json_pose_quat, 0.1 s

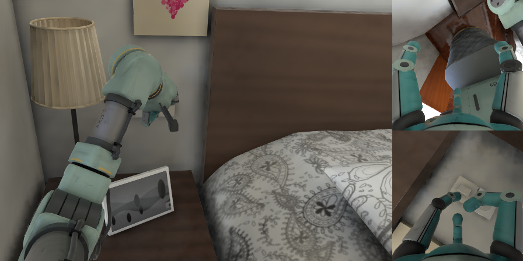R 748 -355 237, 76 -30 -57, 28 95 -13, 10, tips 0 0 147, 17 10 108, -17 10 108. L 313 18 363, 0 0 -100, 0 -100 0, 142, tips 0 82 147, 71 -41 147, -71 -41 147. Camera -26 -278 563, 87 -18 -46, -17 -98 5
{"right": {"position": [0.748, -0.355, 0.237], "rotation": [0.446, 0.098, 0.881, -0.123], "gripper": 0.010, "thumb": [0.000, 0.000, 0.147], "index": [0.017, 0.010, 0.108], "middle": [-0.017, 0.010, 0.108]}, "left": {"position": [0.313, 0.018, 0.363], "rotation": [0.000, -1.000, -0.001, 0.002], "gripper": 0.142, "thumb": [0.000, 0.082, 0.147], "index": [0.071, -0.041, 0.147], "middle": [-0.071, -0.041, 0.147]}}

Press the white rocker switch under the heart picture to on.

{"right": {"position": [0.786, -0.344, 0.219], "rotation": [0.498, 0.058, 0.862, -0.077]}}
